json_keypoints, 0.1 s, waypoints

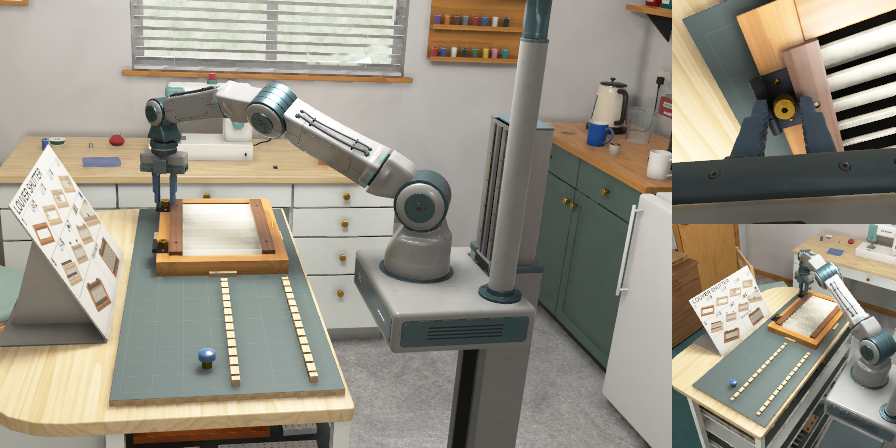R 606 -413 73, 0 0 -100, -97 26 0, 28. Base. Camera 594 1550 708, -20 -92 -33, -98 20 6
{"arm": {"points": [606.3, -413.3, 193.2, 629.2, -419.4, 73.1, 582.7, -407.0, 73.3]}, "base": [0.0, 0.0, 0.000]}

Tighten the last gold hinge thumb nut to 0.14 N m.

{"arm": {"points": [605.8, -413.0, 192.8, 628.7, -418.9, 72.7, 582.1, -407.1, 72.9]}, "base": [0.3, 0.0, 0.000]}
